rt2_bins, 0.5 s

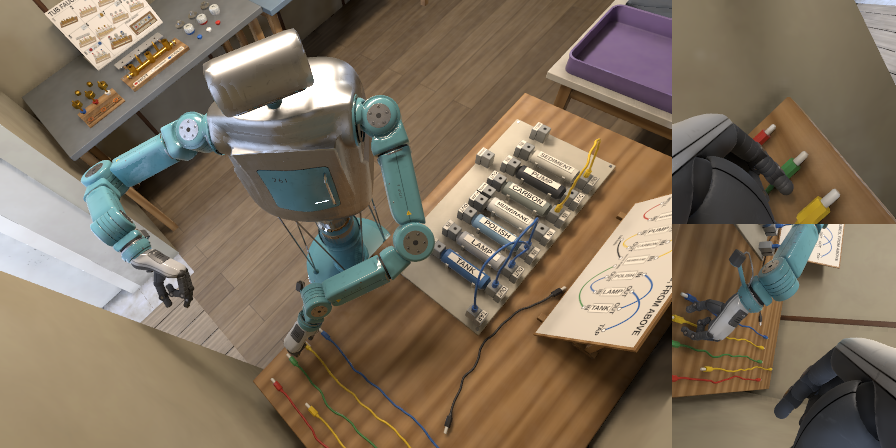R 483 -237 343, 70 0 -71, 0 100 0, 18, tips 15 24 124, 16 70 125, 6 44 74. L 512 -6 39, 0 0 -100, -77 64 0, 18, tips 15 -24 124, 15 -70 125, 6 -43 74. Base. Camera 703 328 1147, -45 -21 -87, -8 98 -20

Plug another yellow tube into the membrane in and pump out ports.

0 128 128 128 128 128 128 208 128 128 128 128 128 128 128 128 128 128 127 111 128 128 128 207 128 128 128 128 128 128 128 128 128 128 128 128
